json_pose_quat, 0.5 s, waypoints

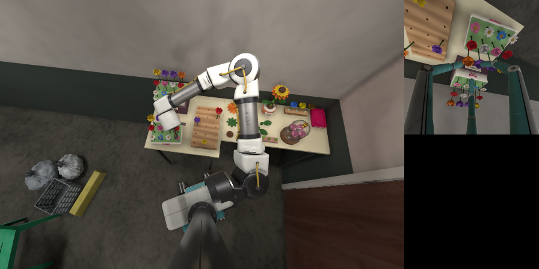R 497 -6 287, 45 -3 -89, 51 83 23, 50, tips 0 -31 199, 27 16 199, -27 16 199. Base. Camera 30 -24 1175, 34 -12 -93, -34 -94 0
{"arm": {"position": [0.497, -0.006, 0.287], "rotation": [0.228, 0.286, 0.929, 0.053], "gripper": 0.050, "thumb": [0.000, -0.031, 0.199], "index": [0.027, 0.016, 0.199], "middle": [-0.027, 0.016, 0.199]}, "base": [0.000, 0.000, 0.000]}

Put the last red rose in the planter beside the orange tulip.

{"done": true}
